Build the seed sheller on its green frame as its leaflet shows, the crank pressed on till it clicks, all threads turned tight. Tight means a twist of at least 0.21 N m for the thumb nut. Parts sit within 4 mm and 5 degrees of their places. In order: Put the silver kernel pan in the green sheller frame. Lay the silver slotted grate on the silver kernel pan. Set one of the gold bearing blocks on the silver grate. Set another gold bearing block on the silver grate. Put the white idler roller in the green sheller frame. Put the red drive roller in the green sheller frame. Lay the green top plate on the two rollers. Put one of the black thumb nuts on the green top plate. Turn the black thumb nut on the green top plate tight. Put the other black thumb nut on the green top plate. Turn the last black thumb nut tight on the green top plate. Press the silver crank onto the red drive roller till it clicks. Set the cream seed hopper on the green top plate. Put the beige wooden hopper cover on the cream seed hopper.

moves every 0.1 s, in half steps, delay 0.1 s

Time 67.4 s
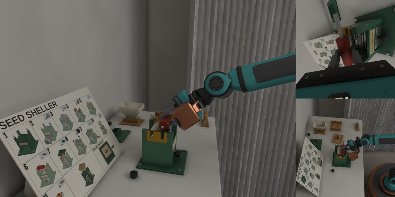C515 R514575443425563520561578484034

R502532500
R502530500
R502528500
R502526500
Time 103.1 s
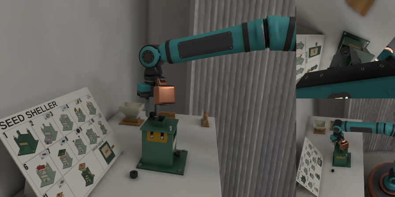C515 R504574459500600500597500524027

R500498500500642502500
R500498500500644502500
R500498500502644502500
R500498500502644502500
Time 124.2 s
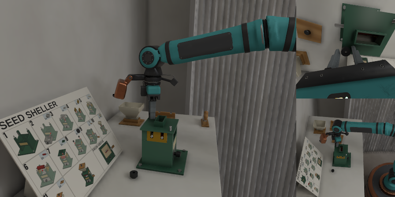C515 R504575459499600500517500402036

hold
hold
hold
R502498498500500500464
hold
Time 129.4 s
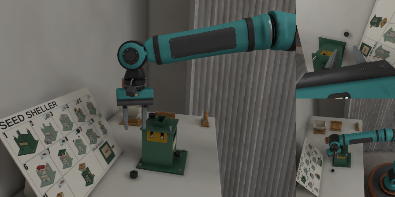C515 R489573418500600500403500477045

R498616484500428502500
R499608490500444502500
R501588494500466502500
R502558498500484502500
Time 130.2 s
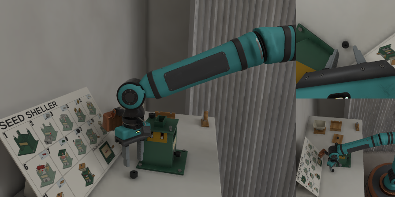C515 R488600414500600500425500433045

R502496500
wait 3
R502498500
hold
hold
R502512500
R502528500
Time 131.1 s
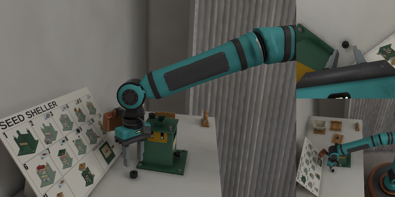C515 R488600415499600500425500434045

R502550500
R502560500
R502556498
R504544498
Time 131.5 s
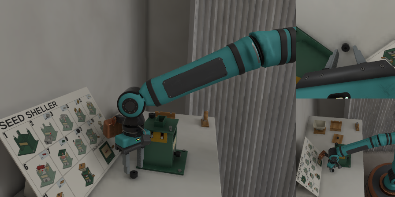C515 R488608415500600500425500434045

R502524498500500500500
hold
hold
R502498500500500500460
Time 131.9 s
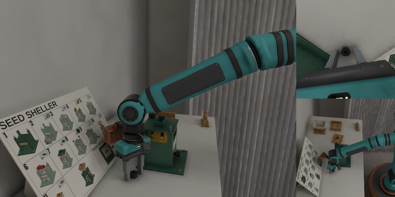C515 R488612415500600500425500434045

R502498500500500500460
R502498500500500500460
R502498500500500500475
hold
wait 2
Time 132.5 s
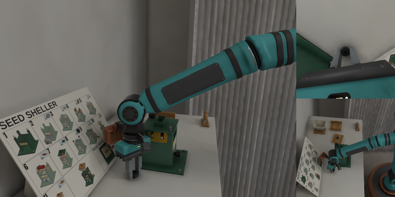C515 R488612415500600500425500434025

hold
R500482498500498500500
R502466496500494500500
R505440486500480500500
R513422473500464500500
R520412458500446500500
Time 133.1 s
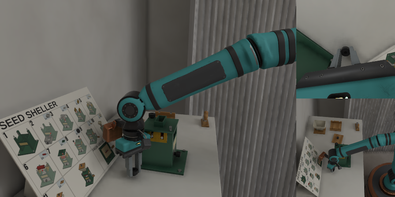C515 R488608414500600500428500431025

R529412450500432500500
R540412462500424500500
R546410480500422500500
R550408505500422500500
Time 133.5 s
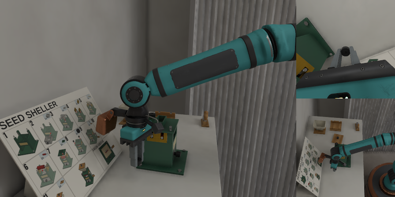C515 R492595407500600500455500411025

R552410525500422500500
R555416539500422500500
R558420548500422500500
R561428554500422500500
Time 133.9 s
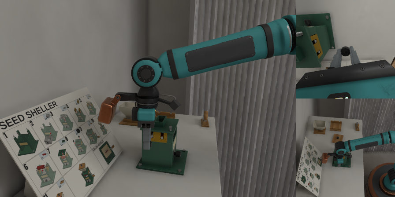C515 R500580410500600500498500400025

R565438558500422498500
R568456567500428498500
R570472569500438498500
R563488560500460498500
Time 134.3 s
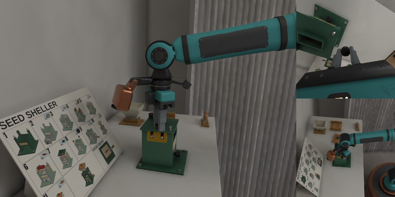C515 R510570419499600500541500409025

R548498545500478500500
R528502527
hold
R506498505
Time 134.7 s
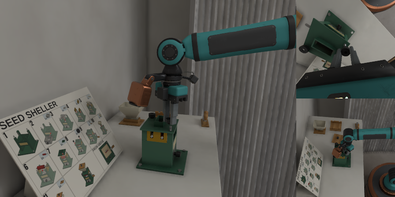C515 R518569427500600499557500418025

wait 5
R502498498
hold
hold
R502502498
R502506498
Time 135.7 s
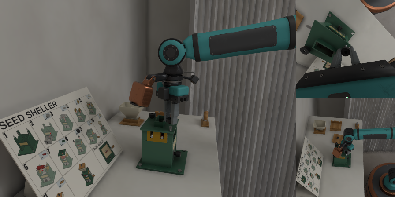C515 R519569428500600500557500418025

R502512498
R502514498
R502516498
R502516498
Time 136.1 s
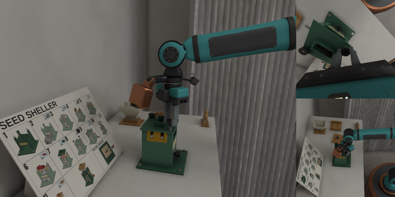C515 R519571428500600500557500418025

R502516498
R502514498
hold
R502504498
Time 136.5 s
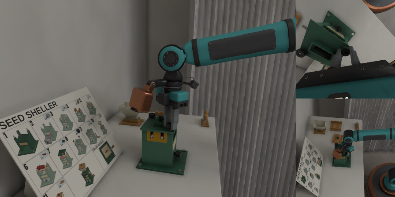C515 R519574428500600500557500418025

R502502498500500500500
hold
hold
R502502498500544500500
R502502498500588500500
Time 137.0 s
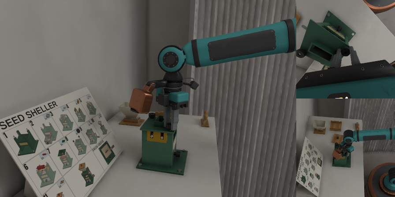C515 R519574428500600500557500418025

R502502498500626500500
R502502498500638500500
R502502498500642500500
R502502498500642498500
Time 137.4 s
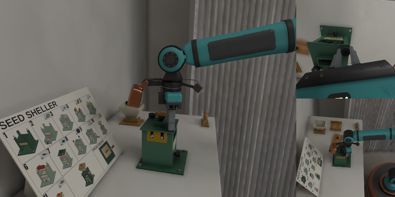C515 R519574428500600500494500400025

R502502498500642498500
R502502498500642498500
R502502498500642500500
R502502498500644498500
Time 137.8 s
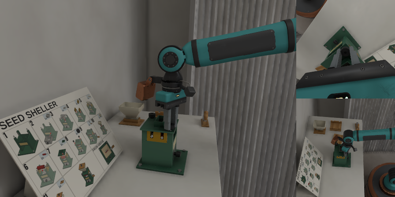C515 R519574428500600500424500434025

R502502498500644498500
R502502498500642498500
R502500498500642498500
R502500498500642498500
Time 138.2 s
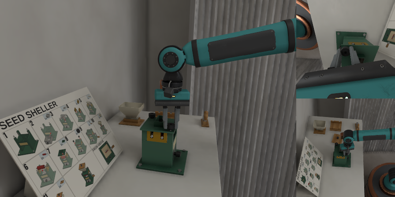C515 R519574428500600500400500509025

R502500496500642498500
R502500496500642498500
R502500496500642500500
R502500496500642500500
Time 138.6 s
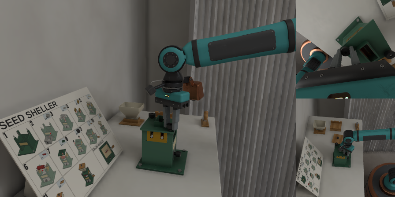C515 R519574428500600500437500578025

R502500496500632500500
R502500496500594500500
R502500498500552500500
hold
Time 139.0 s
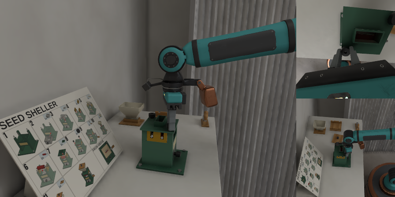C515 R519574428500600500499500600025

hold
hold
R502500498500500500511
hold
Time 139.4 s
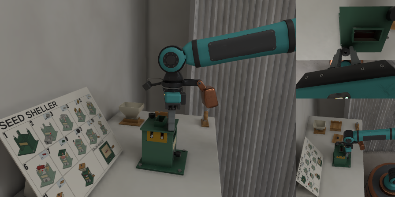C515 R519574428500600500504500600025

hold
R502498498
hold
R502498498500472500500
R502498500500428500500
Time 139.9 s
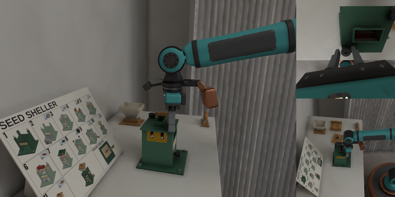C515 R519575428500600500503500600036

R502498500500388500500
R502498502500366500500
R502498500500360500500
R500498500500358500500
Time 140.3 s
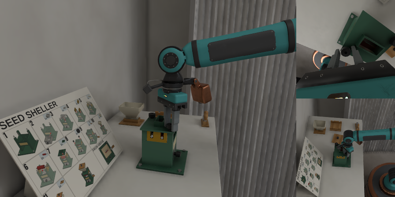C515 R519575428500600500447500585036

R500498500500358500500
R500496500500358502500
R500496500500360502500
R500496500500360502500
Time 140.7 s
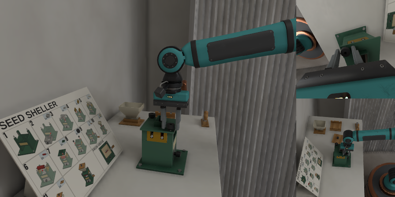C515 R519575428501600500402501520036

R500498500500358502500
R500498500500358502500
R502498498500358502500
R502498498500358500500
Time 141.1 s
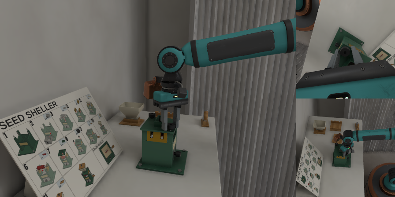C515 R519575428500600500418500443036

R502498498500358500500
R500498498500358500500
R500498498498360502500
R502498498498360502500
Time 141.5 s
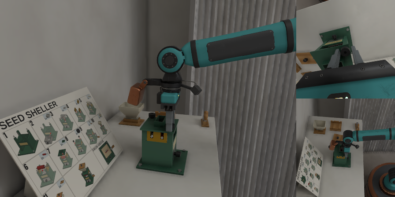C515 R519575428501600500484500401036

R502498498498360502500
R502498498500358500500
R502498498500358500500
R502498498500358500500
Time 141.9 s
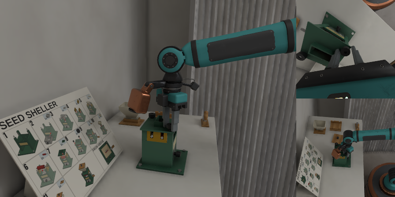C515 R519575428500600500560500420036

R504496498498358500500
R504496498498358500500
R504498498498358500500
R502498498500358500500
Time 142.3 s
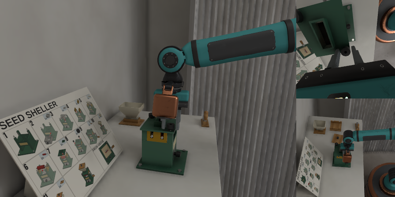C515 R519575427500600499599500488036

R502498500500358500500
R502498500500360500500
R504498500500366500500
R504498500500404500500
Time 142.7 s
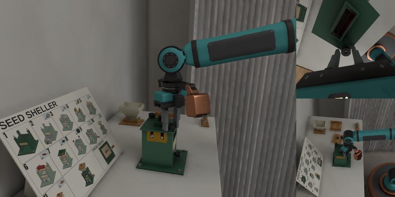C515 R519575427500600499578500563036

R504498500500446500500
hold
hold
hold
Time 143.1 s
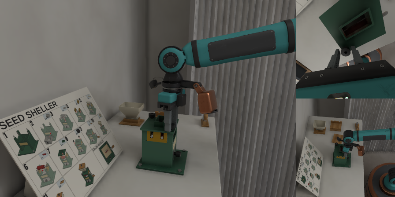C515 R519575428500600499553500585036

hold
R500498498500500500464
hold
hold
hold
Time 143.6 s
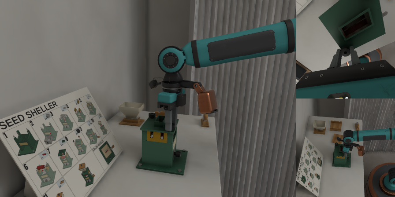C515 R519575428501600499553500585026

R500498498500524500500
R500498498500568500500
R498498498500610500500
R498498498500634500500
R498498498500640502500
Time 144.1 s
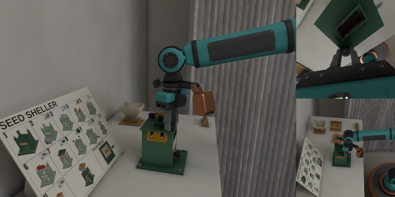C515 R519575428501600499574500567026

R498498498502642502500
R496498498502642502500
R496498498500644502500
R496498500500644502500
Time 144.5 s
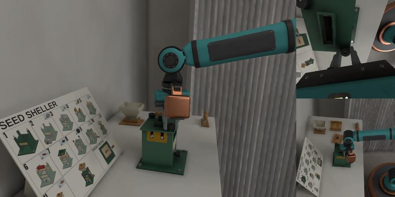C515 R519575428500600500600500494026

R496498500500644502500
R498498500500644502500
R498498502500644502500
R498498502502644502500
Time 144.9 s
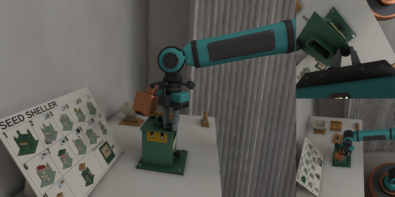C515 R519575428500600500564500423026

R498498502502642502500
R500498502502642502500
R500498502502644502500
R500498502502644502500
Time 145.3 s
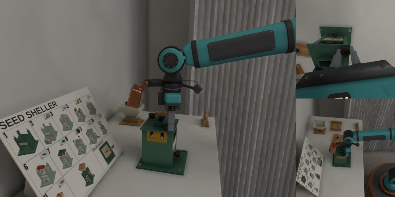C515 R519575428500600500490500401026

R500498502502644502500
R502498502502644500500
R502498502502644500500
R502498500502644500500
